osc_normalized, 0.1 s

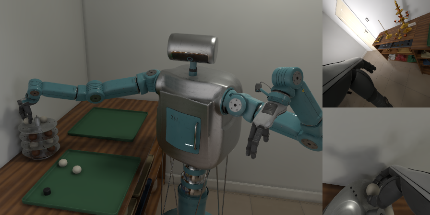R 541 -694 190, 0 0 -100, 0 -100 0, 32, tips 16 24 124, 22 70 125, 4 70 125. L 358 440 402, 0 0 -100, -100 0 0, 96, tips 15 12 123, 21 -106 124, 4 -106 125. Base. Camera 1150 709 841, -71 -59 -38, -65 76 2

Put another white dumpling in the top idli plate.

[0.001, 0.000, -0.017, 0.000, 0.000, 0.000, 0.65, 0.003, -0.008, 0.000, -0.002, 0.010, 0.004, 0.000, 0.000, 0.000, 0.000, 0.000, 0.000, 0.000, 0.000, 0.000, -1.00, 0.000, 0.000, 0.000, 0.000, 0.000, 0.000, 0.000, 0.000, 0.000, 0.000, 0.000, 0.000]
